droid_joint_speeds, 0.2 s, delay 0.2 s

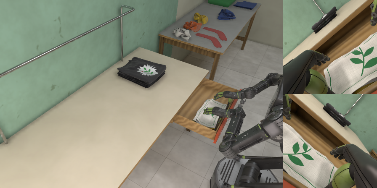R joints 23 57 -64 134 -10 -68 76, 402 -176 758, 34 3 -94, 94 8 34, 96, tips 15 -12 123, 21 106 124, 4 106 125, -13 107 121, -28 101 104. L joints 35 25 -78 123 -16 -90 75, 407 19 758, 34 -3 -94, -94 8 -35, 96, tips 15 12 123, 21 -104 125, 4 -107 125, -13 -107 121, -28 -104 102. Torso joints 338. Base. Camera 205 1360 1968, 40 -66 -63, -84 -54 3

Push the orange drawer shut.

[0.28, 0.04, 0.21, 0.23, 0.49, -0.26, -0.20, 0.00, 0.000, 0.000, 0.000, 0.000, 0.000, 0.000, 0.000, 0.000, 0.000, 0.000, 0.000, 0.000, 0.000, 0.000, 0.000, 0.18, -0.09, 0.25, 0.22, 0.28, -0.31, -0.24, 0.00, 0.000, 0.000, 0.000, 0.000, 0.000, 0.000, 0.000, 0.000, 0.000, 0.000, 0.000, 0.000, 0.000, 0.000, 0.000, 0.000, 0.000, 0.000, 0.00]
